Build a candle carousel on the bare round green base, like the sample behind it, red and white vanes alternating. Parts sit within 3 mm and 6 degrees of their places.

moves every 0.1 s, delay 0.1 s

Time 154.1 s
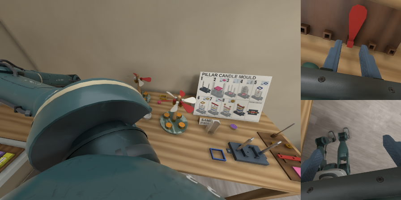C541 R619521209500600499549500413110e575484151 L392625369500600500401500512032e402533304 E561541

L500519501500500500490
L500520501
L500513501
L500506499
hold
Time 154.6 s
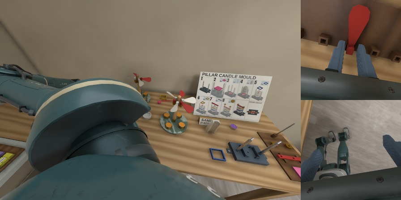C541 R619521209500600499549500413110e575484151 L392632370500600500401500512022e402537307 E561541

hold
L500500501500501500485
hold
L500500500500500500500
hold
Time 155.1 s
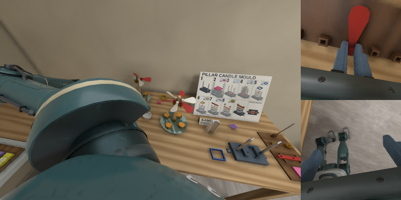C541 R619521209500600499549500413110e575484151 L392632370500600500401500513011e402537307 E561541

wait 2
L500500500
L500495500
L500490500
L500486500
L500486500
L500491500
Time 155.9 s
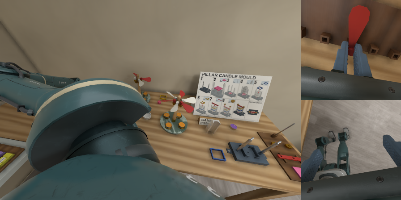C541 R619521209500600499549500413110e575484151 L392628370500600500401500513011e402534305 E561541

L500496500
hold
hold
L504493502
L510485505500501500500
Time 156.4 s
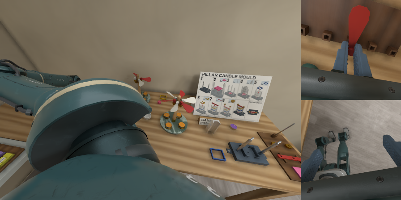C541 R619521209500600499549500413110e575484151 L393626370500600500401500513011e402533305 E561541

L523477511500502500500e503487503
L535471517499504500500e505487507
L545468522499508500500
L549469524499510500500
L551471525499511500500
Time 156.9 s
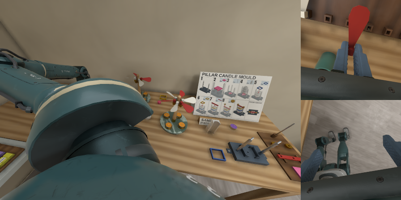C541 R619521209500600499549500413110e575484151 L409612378500600499402500521011e406526311 E561541

L551472525499511500500e513495524
L552472526499511500500e515499527
L552472526499511500500e517501528
L553473525499511500500e519505530
L553474526500512500500
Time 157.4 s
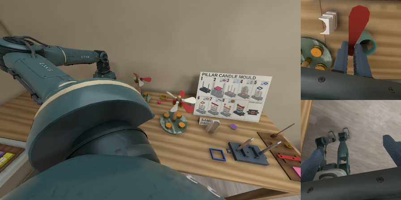C541 R619521209500600499549500413110e575484151 L436597391499600497408500540011e414525325 E561541

L553476526500511501500
L553477526499510501500
L549481524499508500500
L543487521500506500500
L531494516
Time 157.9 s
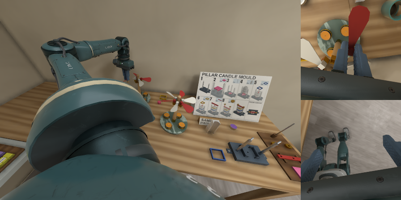C541 R619521209500600499549500413110e575484151 L463586404498600496417501556011e429532342 E561541

L520500510
L510504505
L503505502
L500503500500501500500
L500501500
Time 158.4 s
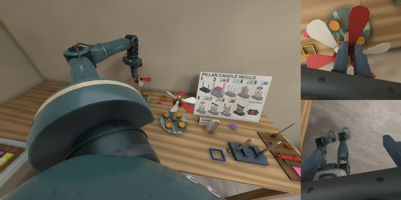C541 R619521209500600499549500413110e575484151 L470587408498600496418500557011e433535345 E561541

L500500500
hold
L500500501
L502503503502502500500
L504507506503504501500
L503510505502504501500
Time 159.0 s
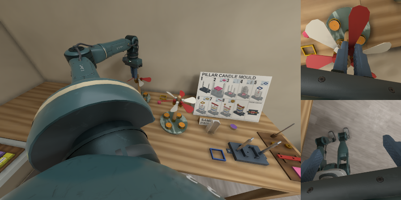C541 R619521209500600499549500413110e575484151 L471588409497600498419499559011e434535345 E561541

L502511502
L500510500
L500508500
L500505500
hold
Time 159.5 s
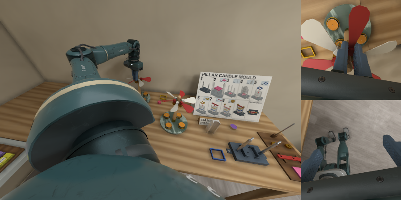C541 R619521209500600499549500413110e575484151 L472592410497600499421498561011e434536346 E561541

hold
hold
hold
L500500500500500500510
L500500500500500500504
